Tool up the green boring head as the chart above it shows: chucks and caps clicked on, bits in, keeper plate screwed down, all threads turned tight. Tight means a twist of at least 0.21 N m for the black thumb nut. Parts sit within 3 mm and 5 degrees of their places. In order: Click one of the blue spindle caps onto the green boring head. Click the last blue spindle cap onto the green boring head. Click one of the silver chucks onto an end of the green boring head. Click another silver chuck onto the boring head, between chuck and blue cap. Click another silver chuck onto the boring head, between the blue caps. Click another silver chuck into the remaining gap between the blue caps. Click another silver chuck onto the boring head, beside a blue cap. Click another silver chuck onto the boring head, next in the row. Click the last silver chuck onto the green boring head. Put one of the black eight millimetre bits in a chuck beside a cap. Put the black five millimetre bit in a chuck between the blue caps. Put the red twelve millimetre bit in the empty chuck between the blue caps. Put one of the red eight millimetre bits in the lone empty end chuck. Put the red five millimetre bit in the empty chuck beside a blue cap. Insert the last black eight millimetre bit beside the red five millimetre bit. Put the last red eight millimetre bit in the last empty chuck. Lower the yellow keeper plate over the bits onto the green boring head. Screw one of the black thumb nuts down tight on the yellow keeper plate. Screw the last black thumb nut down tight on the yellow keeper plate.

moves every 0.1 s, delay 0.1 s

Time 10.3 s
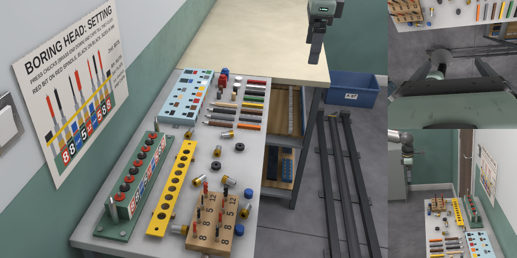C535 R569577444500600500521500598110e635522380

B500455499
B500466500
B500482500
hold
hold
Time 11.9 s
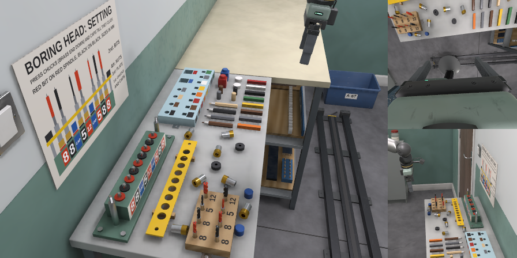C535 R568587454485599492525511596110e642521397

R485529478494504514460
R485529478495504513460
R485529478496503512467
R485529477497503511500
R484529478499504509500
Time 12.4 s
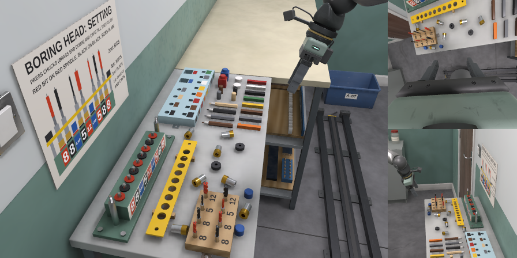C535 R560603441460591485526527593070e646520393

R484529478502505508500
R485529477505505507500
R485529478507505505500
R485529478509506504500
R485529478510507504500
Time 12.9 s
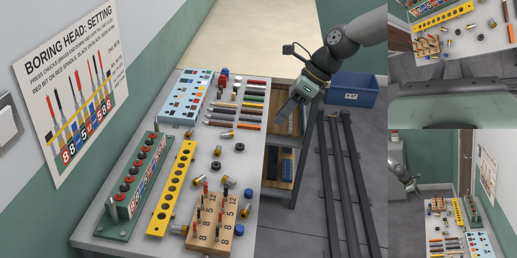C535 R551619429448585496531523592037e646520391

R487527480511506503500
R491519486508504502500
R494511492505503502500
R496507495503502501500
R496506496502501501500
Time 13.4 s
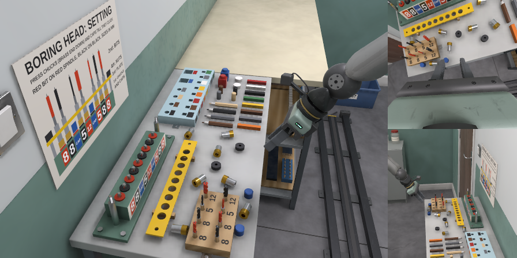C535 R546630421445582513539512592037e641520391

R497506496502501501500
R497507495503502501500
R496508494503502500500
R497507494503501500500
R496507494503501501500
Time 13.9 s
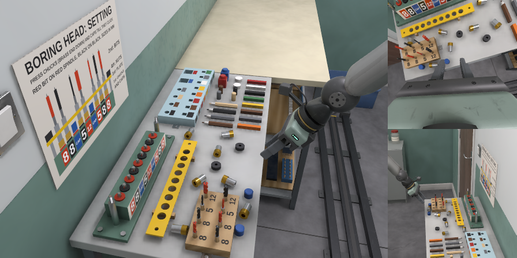C535 R544634418444581519541507591037e636521387

R496508494503502502500
R495509493503502501500
R495509493504502501500e484505477
R495509493504502502500
R496508493504502501500
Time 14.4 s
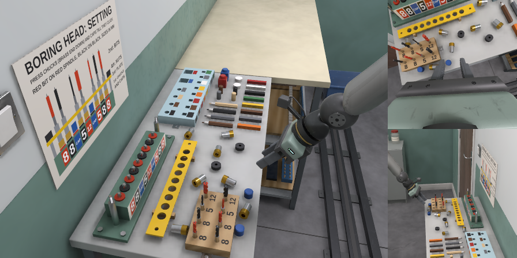C535 R541639414442578526544503590037e628523378

R497506496503502500500
R498503497502501500500
hold
hold
hold
R499509497
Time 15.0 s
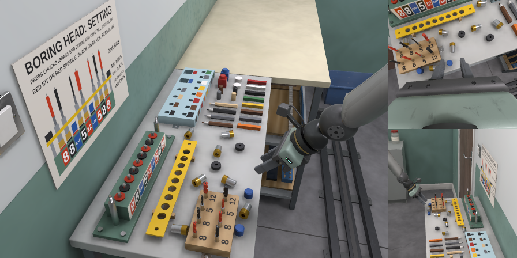C535 R541641413443577529546500589037e625525373

R498518495
R496530493
R495536492
R495528495
R497514499
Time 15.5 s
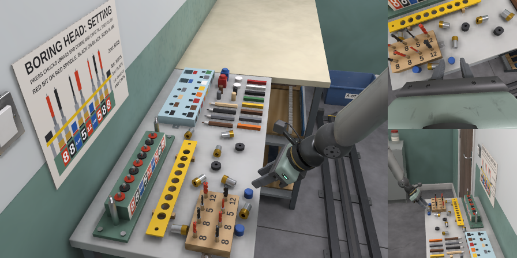C535 R539653410443577530546500589037e613530372

hold
R500501500
hold
hold
R497505501
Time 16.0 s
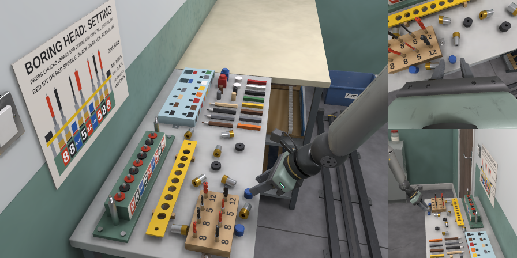C535 R538656410443577529546500589037e610532372

R495510502
R493515504
R493517504
R494514503
R496509502
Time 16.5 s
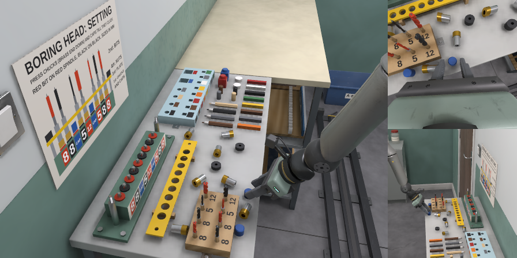C535 R535662411443577529546500589037e603536373

hold
R499501500
R500500500500500500463
hold
hold
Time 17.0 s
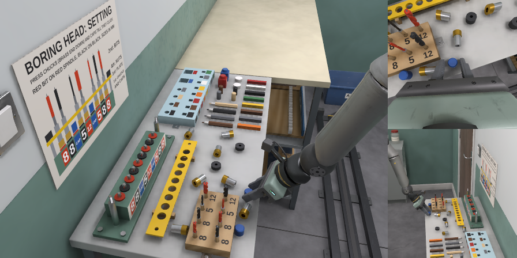C535 R534665412443577529546500589025e600538373

hold
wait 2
R498494501
R494487502
R483482505
R470481509500499500500
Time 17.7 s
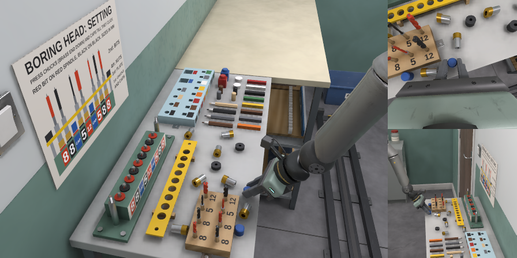C535 R533662412443577529546500589023e602536374

R458483515500498500500
R449485518
R444486518500498500500
R443485518
R443485519500498501500
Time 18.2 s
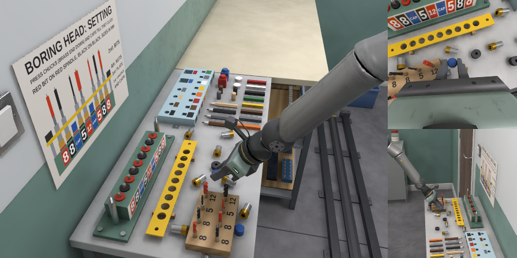C535 R509653420443577528543500590023e597539379

R443485518500498501500
R444485519500498500500
R444485518500498500500
R445486518500498501500
R450488516500498501500
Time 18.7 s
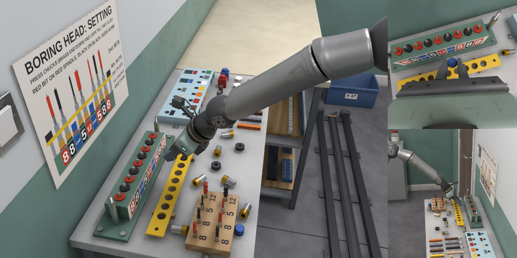C535 R478645430442577526541500591023e584551389

R463494512500498501500
R476499508
R488503503
R496506501
hold
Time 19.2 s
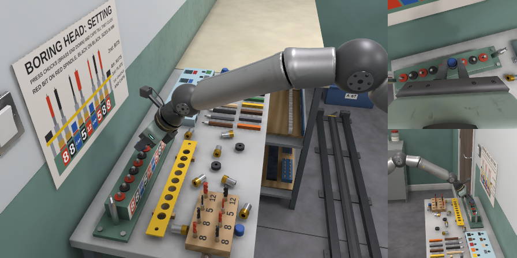C535 R460642436441577524538500592023e575564396

hold
R500500499
hold
hold
hold
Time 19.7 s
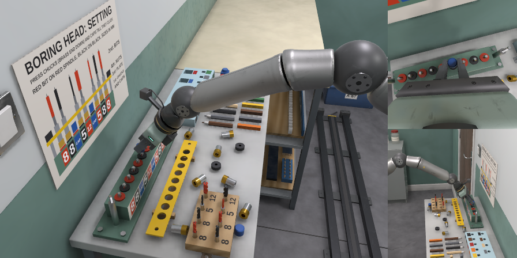C535 R460643436441577524538500592023e575564396

R500502500
R500504500
R500506500
R500507500
R500509500
R500510500
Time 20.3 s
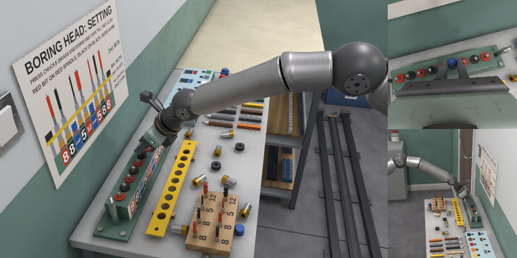C535 R460645436441577524538500592023e575565396

R499512500500500499500
R498513501
R498517501
R497520501499500498500
R497521501
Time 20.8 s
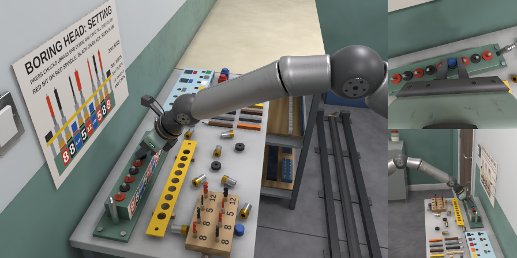C535 R460648436440576525538500592023e574567396

R497518501
R499512501
R500506500
R500505500500500498500
hold
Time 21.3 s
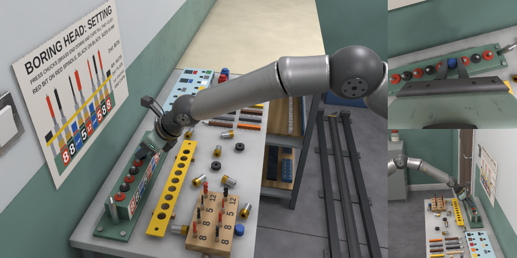C535 R460649436440576525538500592022e574567396

hold
R500501500
R501498500500500500500
R501497500
hold
hold
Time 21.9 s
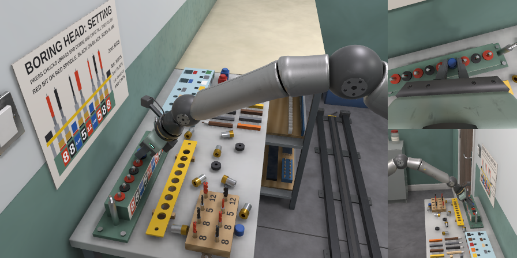C535 R460649436440576525539500592022e574567396

R501497500500500499510
R501497500500500499506
hold
hold
hold
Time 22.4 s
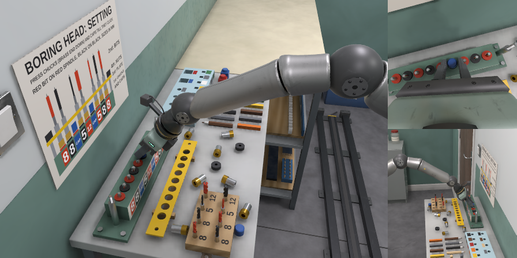C535 R460648436441577525539500592028e574566396

hold
R503494498
R509486494500499500500
R519480487
R528479480500498500508
R536482472500497500500
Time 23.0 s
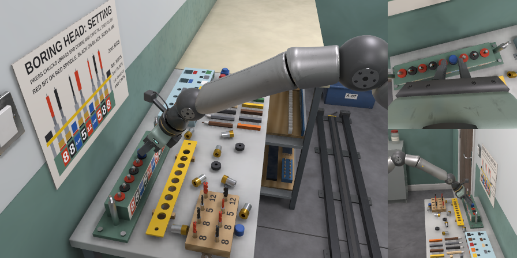C535 R465643433441577524538500593028e578560394

R541488467500497500500
R543492465500497500500
R544493464500497499500
R545497464500497499500
R544503464500497500500
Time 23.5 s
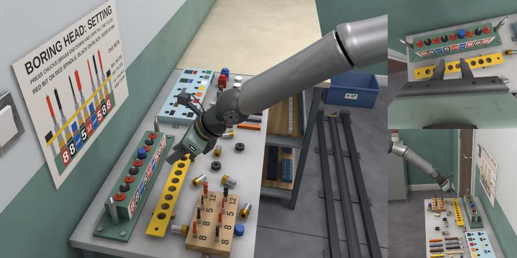C535 R487636415439577521532500595036e595540383

R544509464500497500500
R544514464500497499500
R544519464500496499500
R544522465500496500500
R542524466500497500500
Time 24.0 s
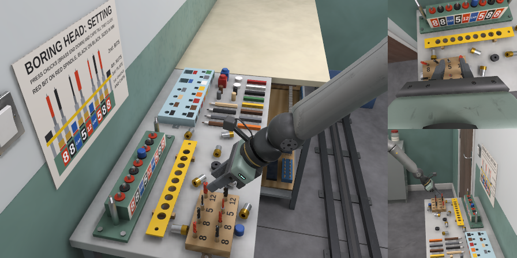C535 R514642394438576516525500597036e612531369

R538524468500498500500
R527523477500498500500
R516521486
R506516494
R501510498
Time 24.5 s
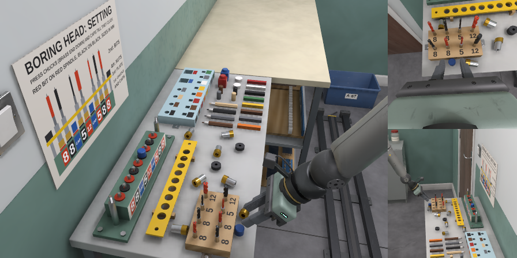C535 R529654381437576514522500598036e612533360

R499505500
hold
hold
hold
R498505501
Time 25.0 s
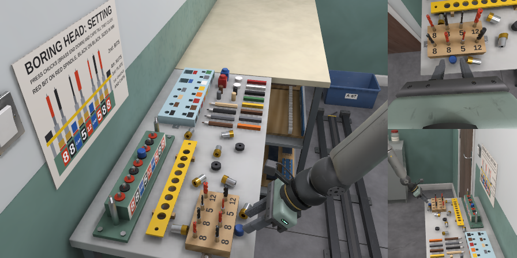C535 R529656381437576514522500598036e611534360

R496510502
R493515503
R492517502
R493514501
R496509501
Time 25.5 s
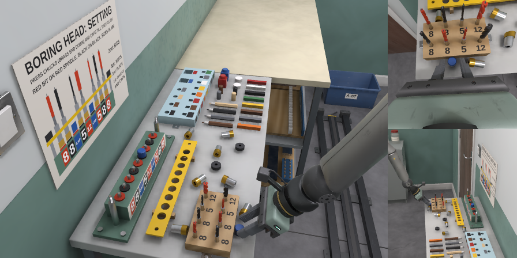C535 R526663382437576514522500598036e604538360

R498504501
hold
hold
R500500500500500500464
hold
hold
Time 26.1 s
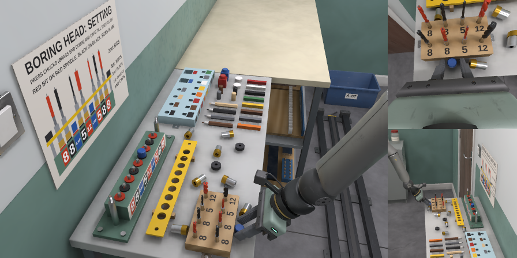C535 R525665382437576514522500598024e602540359

hold
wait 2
R501491500
R501480501
R498468505
R492462509
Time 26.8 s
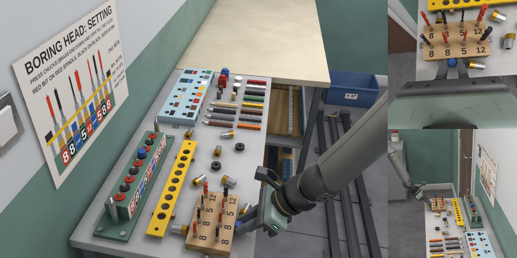C535 R526660382437576514522500598022e605537360

R484458514
R478459517
R474462519
R471464519
R466471519
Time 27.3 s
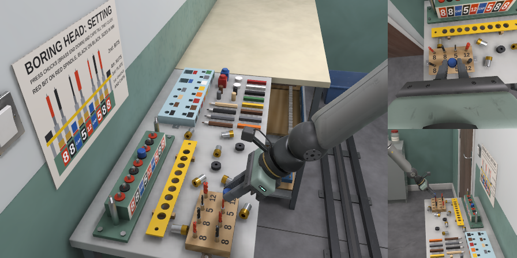C535 R516639390437576514522500598022e615529370

R461479519
R453488520
R447496521
R441505521
R437511521
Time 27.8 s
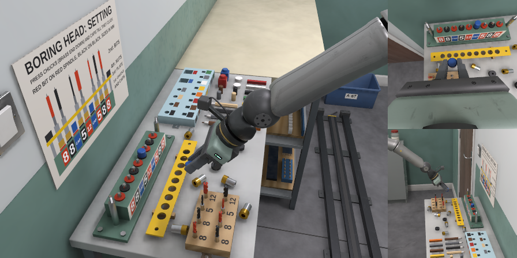C535 R490629402437577514522500598022e599538382

R436515521
R439518519
R451521514
R465523509
R480518504
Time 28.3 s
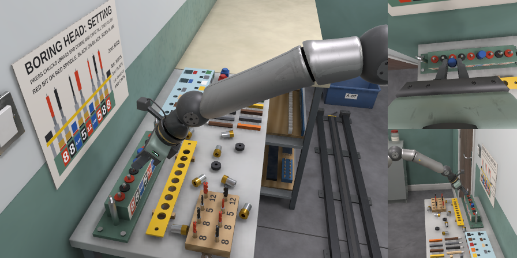C535 R459638412437577514522500598022e577561389

R491513501
R497506499
R499502499
hold
hold
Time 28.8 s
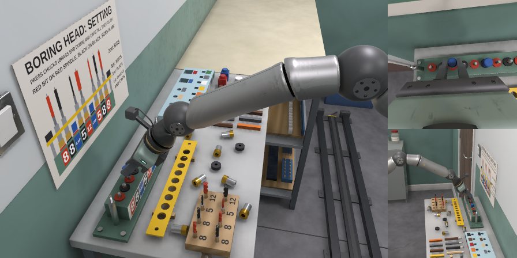C535 R455643412437576514522500598022e575564389

R501502500
R501504500
R501506500
R500508500
R500509500
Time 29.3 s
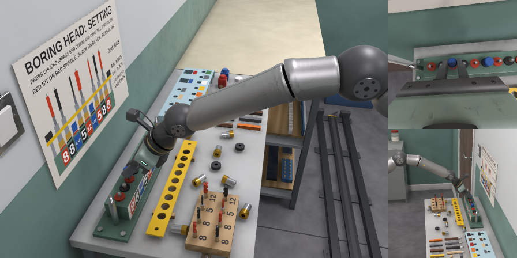C535 R455644412437576514522500598022e574564389

R500510500
R499512500
R498513501500500499500
R498517501
R497520501499500497500
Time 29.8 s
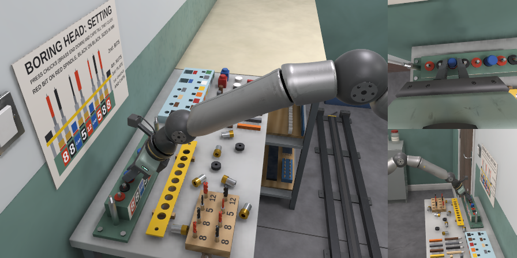C535 R455648412436576514521500598022e573566390

R497520501
R497519501
R499512501500501498500
R500506500
R500505500
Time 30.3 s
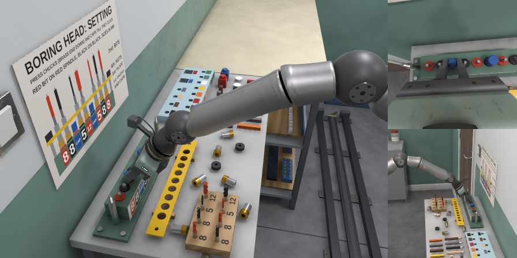C535 R455649412437576514522500598022e573567390

R500505500500500499500
hold
hold
R500501500
R501498500
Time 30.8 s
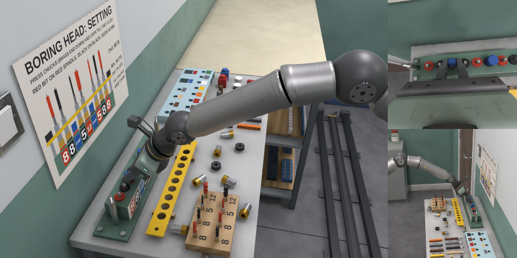C535 R455649412437576514522500598022e573566389

hold
R501497500500500500500
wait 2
R501497500500500500510
R501497500500500500506
hold
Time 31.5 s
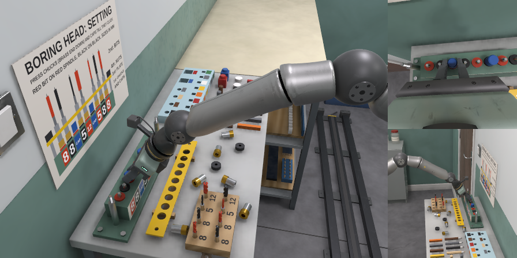C535 R455648412437576514521500598032e574566390

hold
hold
hold
hold
R505494500
R513488499500501500500
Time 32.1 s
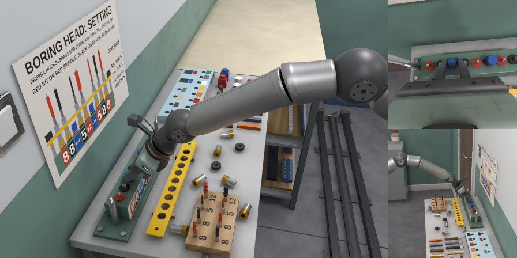C535 R456648412437576514522500598028e574565390

R526486500500503499500
R539490502500505499505
R552496505500506499500
R560502506500507499500
R562506507499508499500
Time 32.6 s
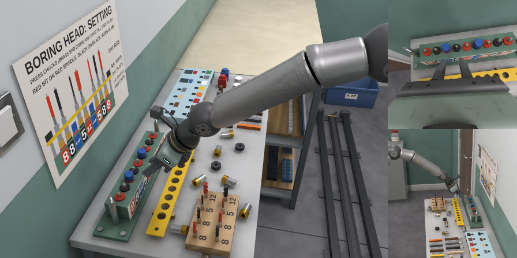C535 R473643413438577518528500596033e584551385

R563508507499508498500
R564511507500508498500
R563514507500509499500
R561516507500508499500
R557517507500507499500
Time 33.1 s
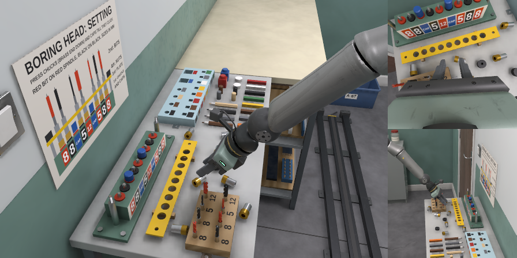C535 R507647417443578526542500591033e600537378

R544516505500506499500
R527514503500504500500
R512512503
R503509502500501499500
R499505501
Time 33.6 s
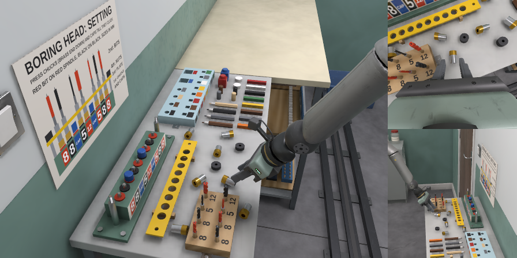C535 R527655420445578531550500587033e604535376

R499502500
hold
hold
R498505502
R496510503
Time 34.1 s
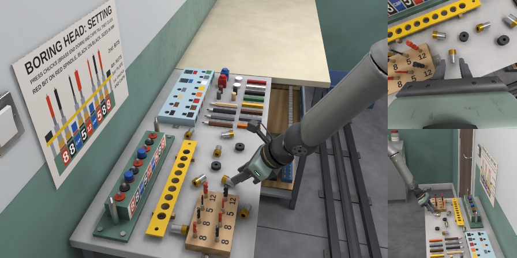C535 R527657420446578531550500586033e601536376

R494515504
R493516504
R494514504
R496509502
hold
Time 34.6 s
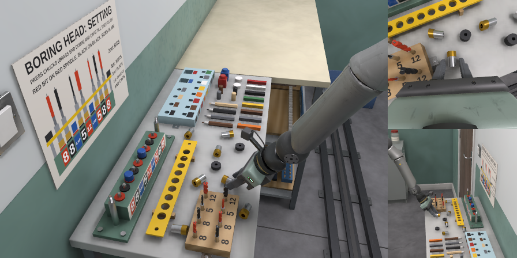C535 R524665422446578531550500586033e595541378

R500501500
R500500499500500500467
hold
R500500500
hold
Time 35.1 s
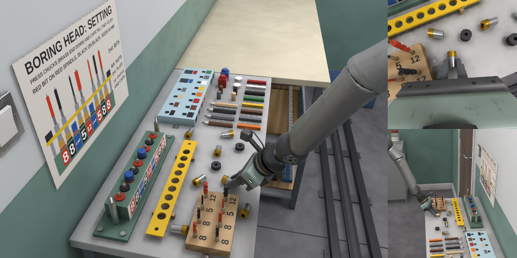C535 R524665422446578531550500586019e594541378

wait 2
R499494500499501501500
R496487499497502501500
R487483495490506504500
R477482492483511506500
R468484490475516508500
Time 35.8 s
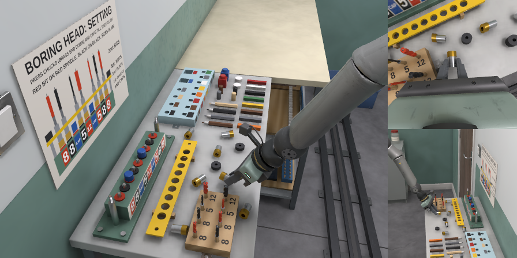C535 R521661421446579528554507584019e598539381

R462486487470519509500
R459486486468521508500
R459486485467521507500
R459487485466520505500
R459487486466520503500
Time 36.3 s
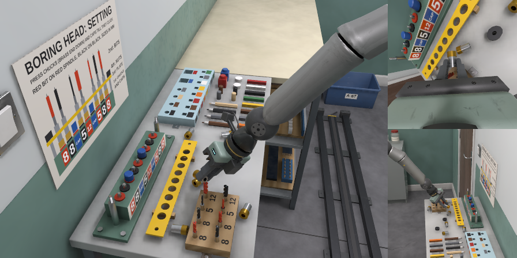C535 R499652413440580502575555536019e598542407

R459487485466520502500
R459487485465520501500
R458487486465520499500
R458488485465519497500
R459488485465518495500
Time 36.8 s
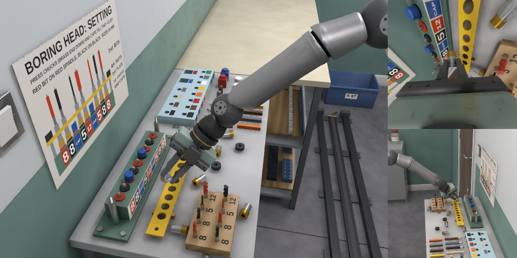C535 R479645406436574478577558474019e591552416

R460487486466517494500
R461488485467516493500
R463490487469514492500
R472494491476511494500
R482499493484507496500
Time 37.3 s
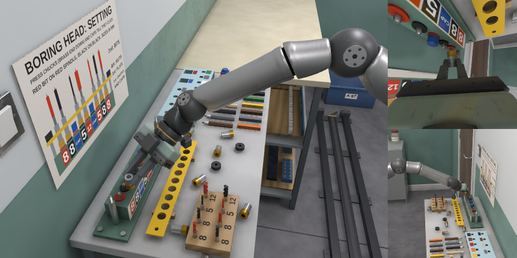C535 R457638398435561454566515426019e578568416

R491503497491503498500
R496506499
hold
R501501500
hold
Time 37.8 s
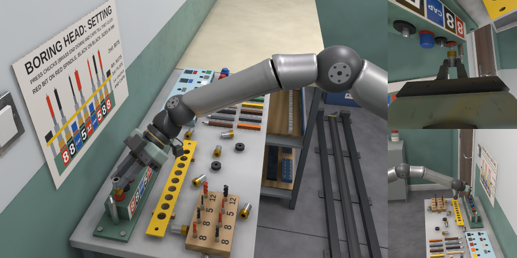C535 R452639396434556449561500421019e575575416

hold
R499501500
R499502500500501500500
R500505500
R500507500
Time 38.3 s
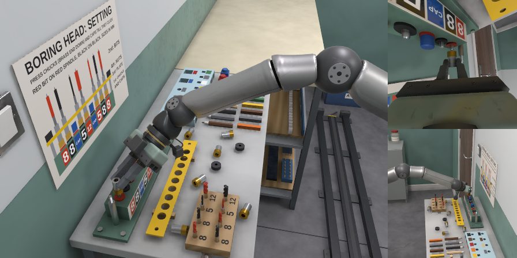C535 R452640396434556450561500421019e575575416

R500509500
R500509500
R499510499
R498513499501500499500
R498516498
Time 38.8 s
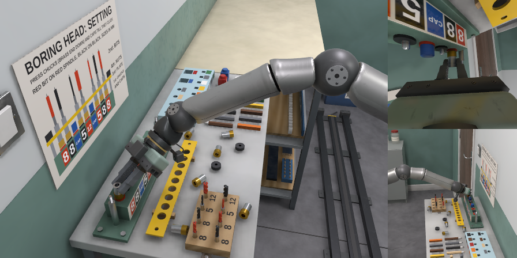C535 R452644396434556450560500420019e574577416

R497520498502500497500
hold
hold
R497513499501500498500
R498507500501500499500
